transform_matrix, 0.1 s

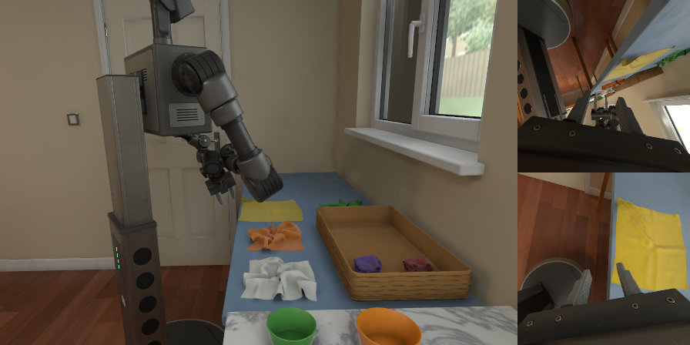R 273 3 895, 44 31 -85, 89 -31 34, 46. L 389 313 903, -11 -88 -45, 76 -37 53, 46. Base. Camera -353 -1129 1299, 56 80 -22, 82 -58 -2
right matrix: 0.161 0.885 0.436 0.273 0.898 -0.314 0.307 0.003 0.409 0.342 -0.846 0.895; gripper: 0.046
left matrix: 0.639 0.761 -0.110 0.389 0.286 -0.368 -0.885 0.313 -0.714 0.534 -0.453 0.903; gripper: 0.046
base: 0.000 0.000 0.000

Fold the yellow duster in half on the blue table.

right matrix: 0.153 0.888 0.434 0.275 0.903 -0.304 0.304 0.004 0.401 0.346 -0.848 0.894
